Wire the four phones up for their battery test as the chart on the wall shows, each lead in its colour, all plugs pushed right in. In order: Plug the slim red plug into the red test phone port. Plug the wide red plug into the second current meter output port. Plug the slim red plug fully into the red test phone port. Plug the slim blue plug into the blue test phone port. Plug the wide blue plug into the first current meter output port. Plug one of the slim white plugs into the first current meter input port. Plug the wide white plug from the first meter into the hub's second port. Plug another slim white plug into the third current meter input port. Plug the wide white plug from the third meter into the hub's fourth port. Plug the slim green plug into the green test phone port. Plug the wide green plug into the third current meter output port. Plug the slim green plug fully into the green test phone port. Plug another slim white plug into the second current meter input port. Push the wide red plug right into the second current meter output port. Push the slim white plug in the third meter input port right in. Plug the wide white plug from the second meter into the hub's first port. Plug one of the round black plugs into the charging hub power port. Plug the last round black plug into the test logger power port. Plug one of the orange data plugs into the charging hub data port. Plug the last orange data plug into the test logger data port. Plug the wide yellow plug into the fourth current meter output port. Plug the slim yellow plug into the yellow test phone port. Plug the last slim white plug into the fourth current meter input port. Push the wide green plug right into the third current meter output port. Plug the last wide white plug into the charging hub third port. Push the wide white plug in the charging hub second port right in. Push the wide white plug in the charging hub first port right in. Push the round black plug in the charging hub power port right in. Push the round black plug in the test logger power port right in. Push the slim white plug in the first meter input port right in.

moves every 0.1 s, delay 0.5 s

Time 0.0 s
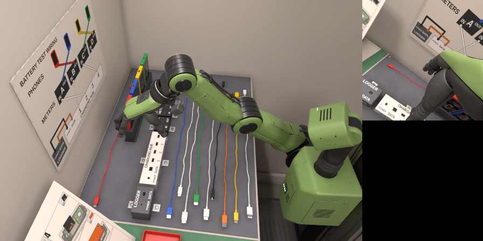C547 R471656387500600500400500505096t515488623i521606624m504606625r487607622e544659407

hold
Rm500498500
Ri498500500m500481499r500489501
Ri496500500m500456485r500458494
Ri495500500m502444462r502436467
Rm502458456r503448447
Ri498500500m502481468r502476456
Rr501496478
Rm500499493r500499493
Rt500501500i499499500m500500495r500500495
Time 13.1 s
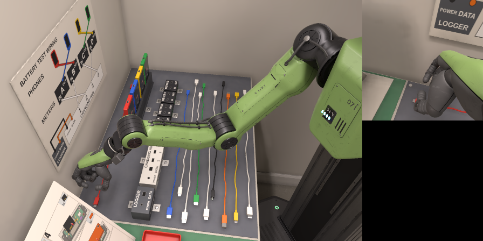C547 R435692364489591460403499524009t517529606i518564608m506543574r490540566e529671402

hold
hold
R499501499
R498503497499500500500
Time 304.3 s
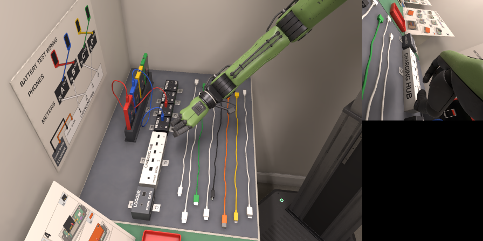C547 R494692418439579497456463418008t517530606i518563607m506543575r490540567e585618464

R504504478483515485500
R504503478483515486500
R505504479484515485500
R505504478484516485500
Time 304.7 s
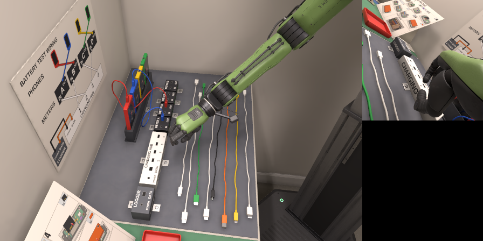C547 R495694407456589486431457441008t517530606i518563607m506543575r490540567e585621458

R504505477484516485500
R503505477484516486500
R499506474484516486500
R494508473486516487500
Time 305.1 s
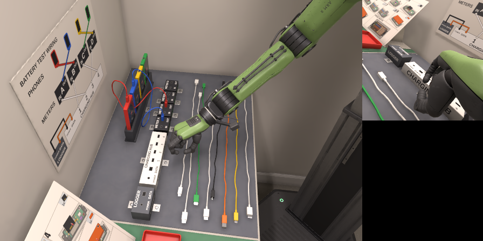C547 R497695397472591471412463470008t517530606i518563607m506543575r490540567e586624452

R494512479491512489500
R496514488496508492500
R498510496499504496500
hold
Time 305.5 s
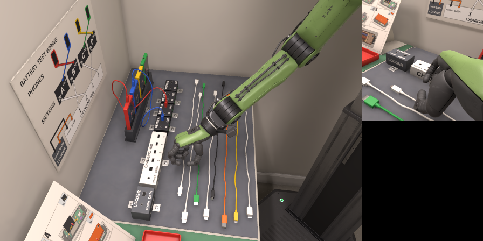C547 R500697387483587455402480499008t517530606i518563607m506543575r490540567e587627444

R500500501500500500500
hold
hold
R500502498
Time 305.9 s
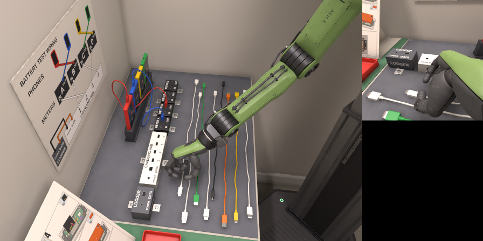C547 R498702378487582445402498519008t517530606i518563607m506543575r490540567e584630434

R500503496
R500504495
R500503496500500500500
R500504496
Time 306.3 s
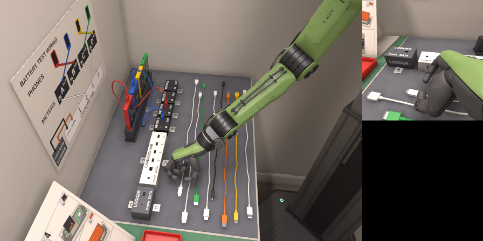C547 R497703378488582444402499520008t517530606i518563607m506543575r490540567e583630433

R500504496
R500504496500500500500
R500505498
R500506500
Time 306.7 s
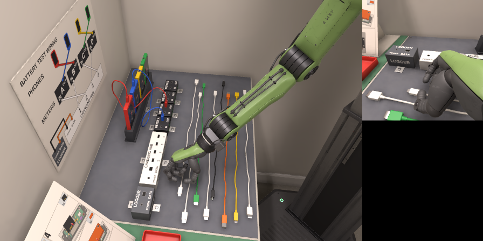C547 R497704376488582444402499520008t517530606i518563607m506543575r490540567e583630431

R500506500
R500505500500500500500
R500505500
R500505500
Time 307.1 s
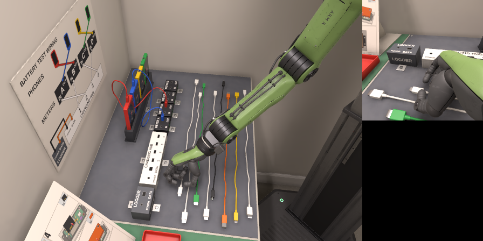C547 R497706375489582444402500520008t517530606i518563607m506543575r490540567e582630429

R500504500
R500500500
hold
hold
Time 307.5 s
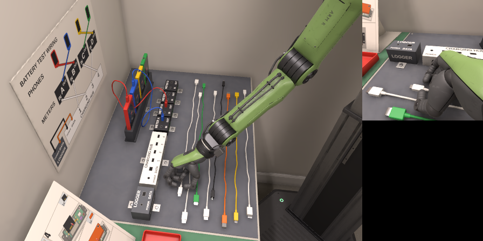C547 R497708375489582444402500520008t517530606i518563607m506543575r490540567e581630428

hold
hold
Rr500500499
Rt500501500
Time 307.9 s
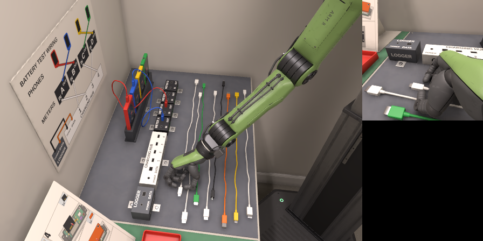C547 R497709375489582444402499519008t518530606i518563607m506543575r490540566e580630427

Rt500505500i500496500
hold
Ri501495500
Ri501495500
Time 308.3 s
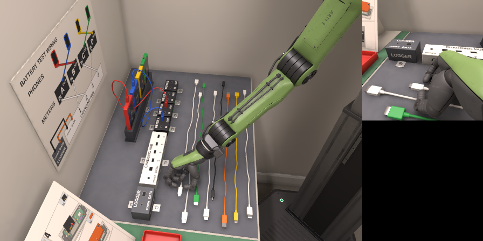C547 R497709375489582444402500520008t518530606i518563607m506543575r490540566e580630427

R500500500
Rt500500499i500498499m500500499
Rt501505497i501494497m500500497r500500498
Rt501508495i501491495r500500497
Rt501508496m500500497
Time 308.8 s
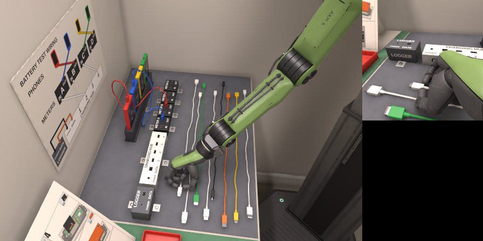C547 R497709375489582444402500519002t518534606i518560608m506543575r490540566e580630427

Rt500507497i501493497m500500497r500500497
Rt500505498i501495498m500500497r500500497
Rt500504498i501496498m500500497
Rm500500497r500501497
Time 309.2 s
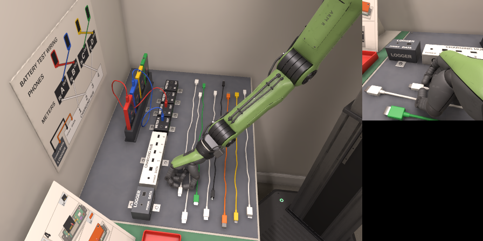C547 R497709375489582444402500520001t518534606i519558608m506543573r490540565e580630427

Rm500500497
Rm500500497r500501498
Rm500501498
Rt500502499i500498499m500501500
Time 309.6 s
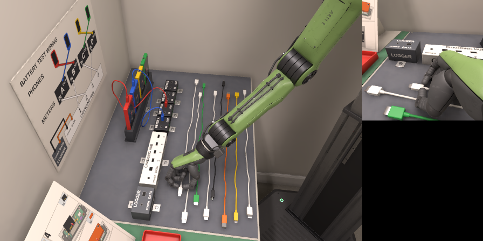C547 R497709375489582444402500520001t518534606i518557608m506543569r490540561e580630427

Rt500499500i500501500m500500502r500500501
Rt500498500i500502500
Rt500497500i500503500
R500500500t500496501i500504500
Rt500497500i499504500m500500501
Rt500499500m500500502r500499502
Rm500500504r500499504
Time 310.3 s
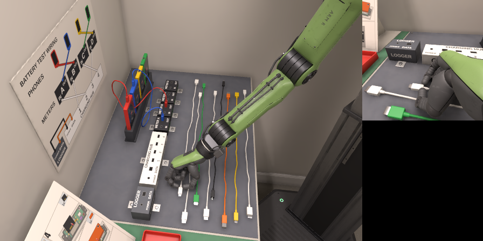C547 R497709375489582444402500520002t518534606i518558608m506544566r490542558e580630427

R500499500504498500500m500500505r500499505
R500498499509495499500m500500504r500500504
R499498498509495498500r500500503
R499499496m500500502
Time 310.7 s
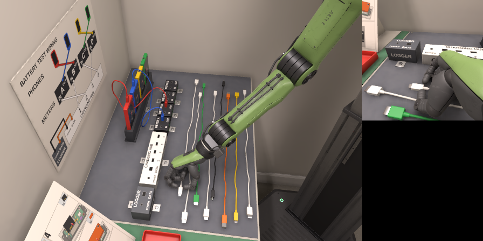C547 R497709375489582444402500520008t518530606i518562608m506544567r490542559e580630427

R499500497
R500502499r500500501
R500503500
R500503499
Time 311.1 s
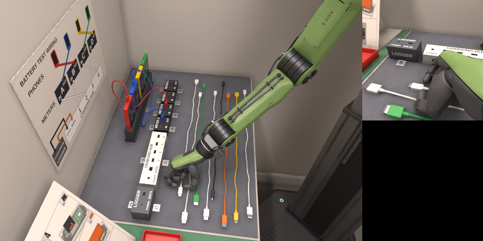C547 R497709375491586449401499516008t518530606i518563608m506543572r490540564e580630427

R500502499
hold
Rt500500501
hold
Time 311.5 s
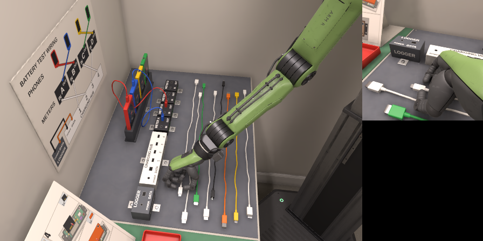C547 R497709374493588452401500514008t518530606i518563608m506543574r490540566e579630426

hold
Rt500505500i501495500
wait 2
Ri500495500
Ri500495500
Rt500500499i500498499
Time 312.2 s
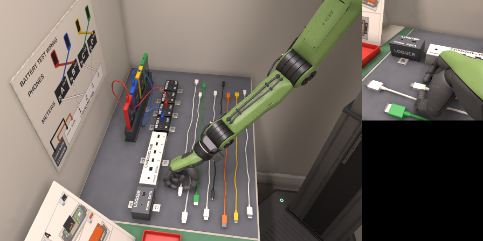C547 R497709374493588452401500514008t518531606i518563608m506543574r490540566e579630425

Rt500505498i501495497m500500498r500500498
Rt501509496i502492495m500500497r500500497
Rt501510496m500500497
Rm500500497r500500497
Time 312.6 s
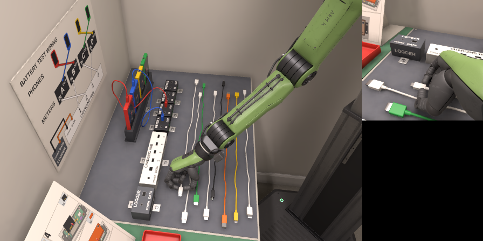C547 R497709374493588452401500514002t518533606i518558608m506543574r490540566e579630425

Ri501491496m500500497r500500497
Rm500500497
Rm500500497r500500497
R500499501501499501500
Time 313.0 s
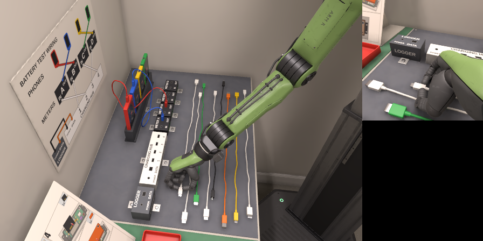C547 R497709374493588452401500514002t518534606i519557608m507543572r490541564e579630425

R500490501500496505500m500500497r500501497
R502482503501492509500t500508497i501492496m500500497r500501497
R507481507506487512500t500505498i501495497m500500497
R509485510511483515500m500501498r500501499
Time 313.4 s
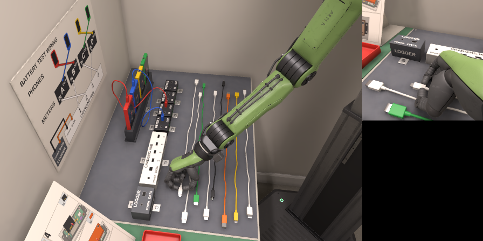C547 R497709374493588452401500514001t518534606i519557608m507543568r490541561e579630425

R507489514514482515500
R503491518516483515500m500501500
R499489521517483516500
R497484523517484516500
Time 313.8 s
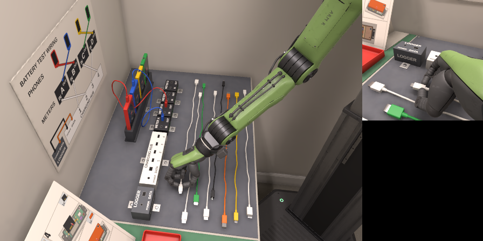C547 R497704375489588454401490506001t518534607i518557608m507544565r490542557e582630429

R494478524516484516500m500500501
R493474522514485516500
R494478515510489513500
R495484509506493508500
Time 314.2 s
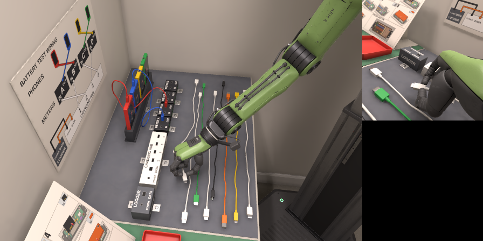C547 R499700382479593469407471476002t518534607i519557608m507545563r490542557e586629438

R497492503503497504500
hold
hold
hold
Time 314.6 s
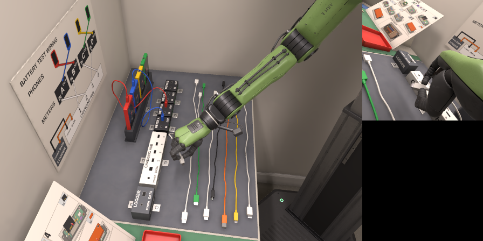C547 R496690393462591484424459449002t518534606i519557608m507545564r490542557e587626449

hold
R500503500
R500509500e500509500
R500516500e500517501
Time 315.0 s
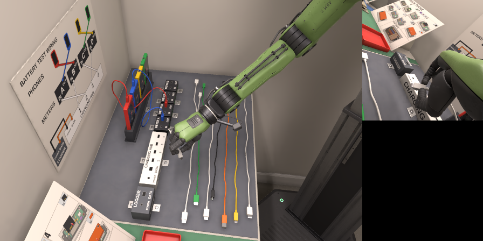C547 R495687394458590486429458444002t518534607i519557608m507545564r490542557e587624453

R500518500e500520502
R500513500e500515501
R500506500
hold
R501500500
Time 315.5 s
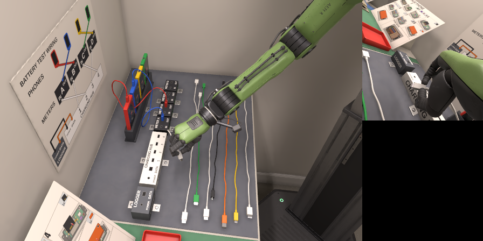C547 R495690394458590485429458444002t518534606i519557608m507545564r490542557e586625453

hold
hold
R498498505503497503500
R496495511507494507500
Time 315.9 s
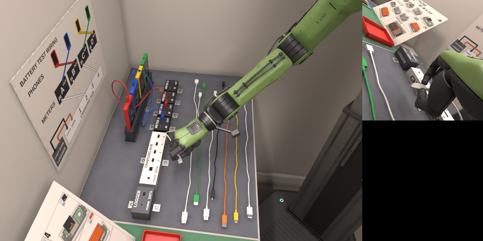C547 R495695394458590485429458444002t518534606i519557608m507545564r490542557e586631453

R497495520512490510500
R499496527515488512500
R501496531517486513500
R502497531517485513500
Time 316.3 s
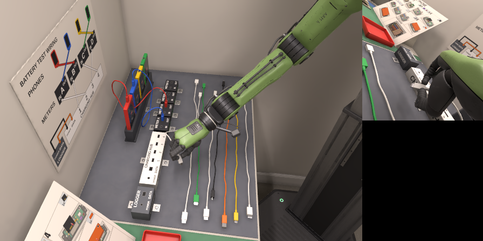C547 R495695394458589486429457443002t518534606i519557608m507545564r490542557e587631453

R503497530517485513500
R503497529517486512500
R502496528517486512500
R501496528518486512500
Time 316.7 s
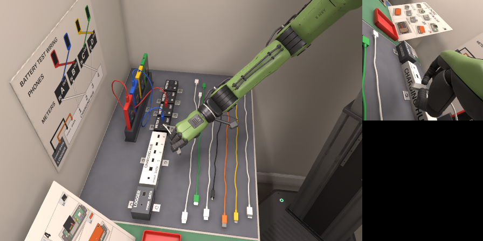C547 R494692404446584494446460426002t518534606i519557608m507545564r490542557e586628459

R498497530518486513500
R494499529517488512500
R489502523512494509500
R486504515507499506500
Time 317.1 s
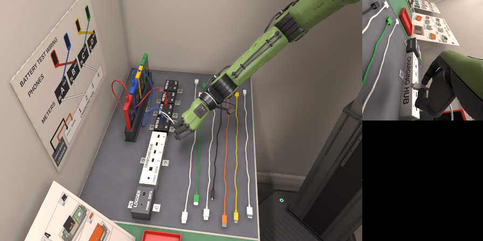C547 R494690417431573501471474408002t518534606i519557608m507545564r490542557e585621469

R490503507503501503500
hold
hold
hold
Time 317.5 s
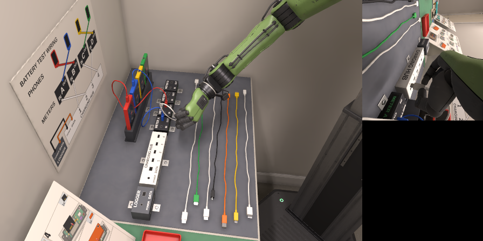C547 R492689430419559504492495400002t518534606i519557608m507545564r490542557e583614476

hold
R494505500500502502500
R489510500500503504500
R488510500500503504500
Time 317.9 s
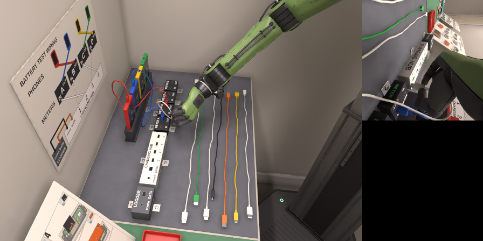C547 R489690433417556506492499400002t518534606i519557608m507545564r490542557e581615475

R490508500500502503500
R491505501500502502500
R491502501500502501500
R490501501500502501500
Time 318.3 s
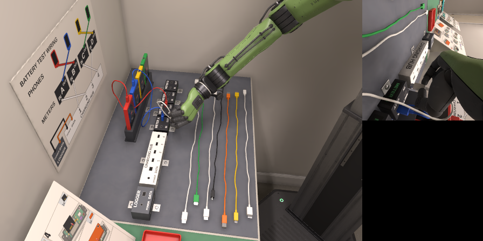C547 R487691433416554507490498401002t518534606i519557608m507545564r490542557e581616474

R490501501500502501500
R492500500500501501500
R495500500500501501500
R498500501
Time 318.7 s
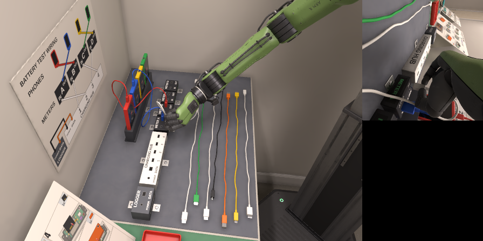C547 R483694433414551510487498401002t518534606i519557608m507545564r490542557e579620468

hold
hold
hold
R500500500
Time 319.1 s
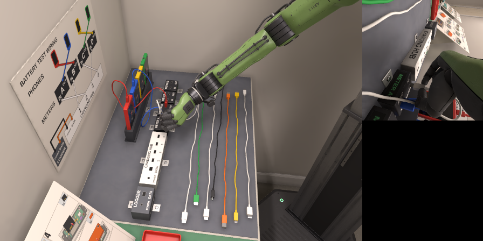C547 R479694433414549512485497401002t518534606i519557608m507545564r490542557e577622465

hold
R500500500499500500500
R500499501497499501500
R500500501
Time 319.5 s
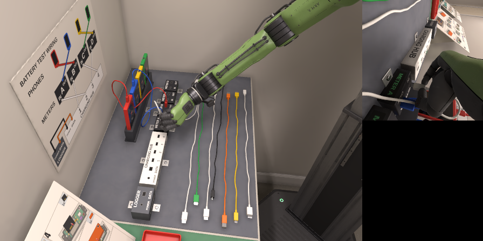C547 R479694434414549512484497401002t517534606i519557608m507545564r490542557e576622465

R500502501
Rt501506498i501493497m500500499
R500502500500500500500t501507497i501493496r500501500
R499501500i501492496
R499501500500500500500t501508496i502491495r500501499
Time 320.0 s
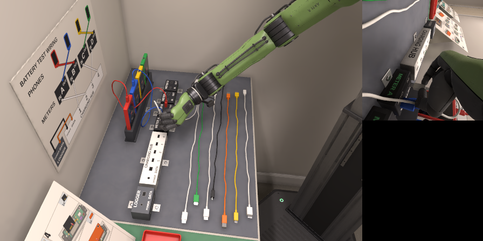C547 R479694434413549511485495401002t517534606i519557608m507545564r490542557e576622464

R501501501t502509495i502490494
R503501501m500500499
R501501501
R499501501
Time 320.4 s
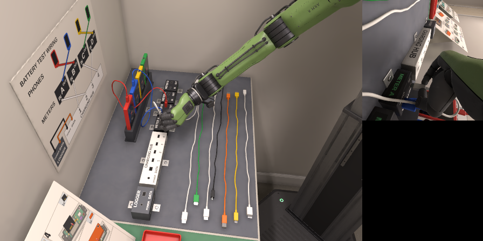C547 R479695434413548511484495401002t517534606i518557609m507545564r490543557e576622464

hold
R500502500
hold
hold
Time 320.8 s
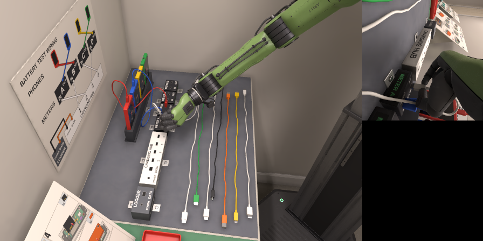C547 R479695434413548511485495401002t517534606i518557609m507545563r490543556e576622464

hold
hold
R501500500
R502500500500500499500
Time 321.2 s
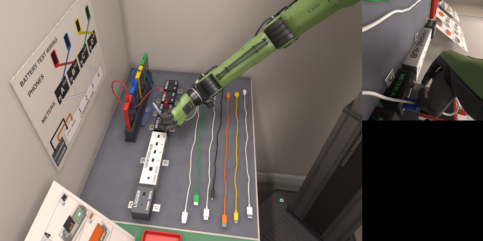C547 R479695434413548511484495401002t517534606i518557609m507545563r490543556e576623463

hold
R502501500t502508496i502491495
Rt501509496i502490494
R500501499
R498501499
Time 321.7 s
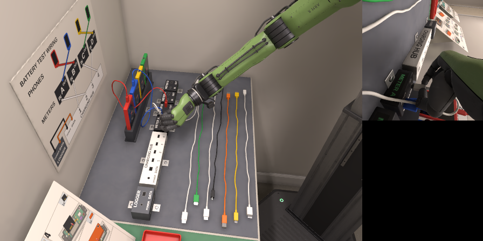C547 R479695434413548511484495401002t517534606i518557609m507545563r490543556e576623463

R498501500500500501500t502508496i502491495
R498501501t502509496i502490494
R499501501
R500502501
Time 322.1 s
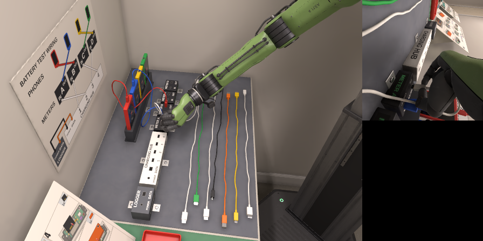C547 R479695434413549511484495401001t517534606i518557609m507545563r490543556e577623464

hold
hold
R500500501
R500498501
